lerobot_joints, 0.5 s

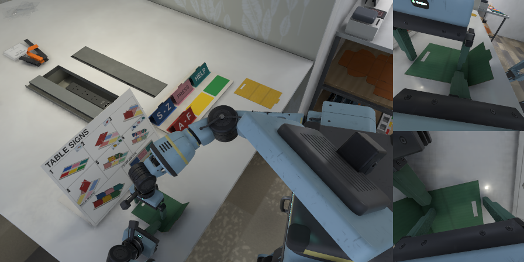R joints 91 1 -108 53 97 -72 -24, 532 -21 13, -2 0 -100, 97 -26 -2, 110. L joints 47 11 -30 59 89 -87 93, 483 33 15, -22 -86 -46, -97 25 -1, 0. Torso joints 520. Base. Camera 202 481 1141, 19 -61 -77, -95 -30 0
{"right_j1.pos": 90.5, "right_j2.pos": 1.4, "right_j3.pos": -108.4, "right_j4.pos": 52.9, "right_j5.pos": 97.3, "right_j6.pos": -72.1, "right_j7.pos": -23.8, "right_grip.pos": 100, "left_j1.pos": 46.9, "left_j2.pos": 10.8, "left_j3.pos": -29.7, "left_j4.pos": 59.4, "left_j5.pos": 88.8, "left_j6.pos": -86.8, "left_j7.pos": 93.3, "left_grip.pos": 0, "t1.pos": 519.6, "forward.pos": 0.0, "left.pos": 0.0, "turn_left.pos": 0.0}

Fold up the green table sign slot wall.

{"right_j1.pos": 93.9, "right_j2.pos": 3.7, "right_j3.pos": -109.2, "right_j4.pos": 60.9, "right_j5.pos": 98.2, "right_j6.pos": -72.2, "right_j7.pos": -18.8, "right_grip.pos": 100, "left_j1.pos": 46.6, "left_j2.pos": 11.0, "left_j3.pos": -30.7, "left_j4.pos": 59.6, "left_j5.pos": 87.0, "left_j6.pos": -86.4, "left_j7.pos": 93.9, "left_grip.pos": 0, "t1.pos": 517.6, "forward.pos": 0.0, "left.pos": 0.0, "turn_left.pos": 0.0}
